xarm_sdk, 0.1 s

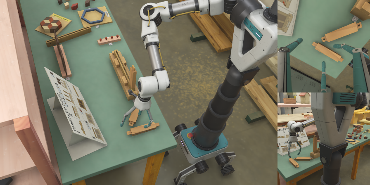R 527 -29 88, 9 1 -100, -100 2 -9, 110, tips 0 -92 200, 40 24 200, -41 23 200. Base. Camera 877 653 1374, -26 -53 -80, -93 37 6
arm.set_servo_cartesian([526.8, -28.7, 88.0, -175.0, 0.6, -91.0])
arm.set_gripper_position(537)
arm.move_thumb(0.0, -91.7, 199.8)
arm.move_index(40.1, 23.5, 199.5)
arm.move_middle(-40.6, 23.1, 199.8)
base.move(0.0, 0.0, 0.0)

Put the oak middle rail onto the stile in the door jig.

arm.set_servo_cartesian([530.7, -14.5, 71.4, -181.3, 0.0, -91.5])
arm.set_gripper_position(539)
arm.move_index(40.3, 23.3, 199.5)
arm.move_middle(-40.7, 22.6, 199.8)
base.move(0.1, 0.0, 0.0)
